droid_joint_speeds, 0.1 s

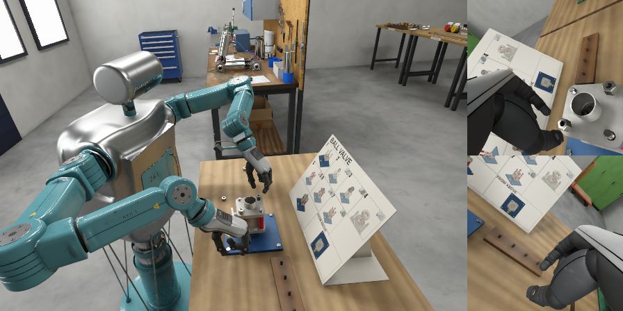R joints 114 67 -98 119 75 -64 42, 499 -265 188, 0 0 -100, 97 26 0, 16, tips 15 25 124, 15 69 125, 6 43 74. L joints 112 26 -99 111 67 -67 69, 496 21 173, 0 1 -100, -92 40 1, 16, tips 15 -25 124, 15 -69 125, 7 -43 74. Torso joints 290. Base. Camera 675 -712 740, -29 81 -51, 95 31 -5

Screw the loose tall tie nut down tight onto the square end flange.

[0.00, 0.00, 0.00, 0.00, 0.00, 0.00, -0.01, 0.83, 0.000, 0.000, 0.000, 0.000, 0.000, 0.000, 0.000, 0.000, 0.000, 0.01, -0.05, 0.00, 0.01, -0.04, -0.11, 0.20, 0.83, 0.000, 0.000, 0.000, 0.000, 0.000, 0.000, 0.000, 0.000, 0.000, 0.000, 0.000, 0.000, 0.00]
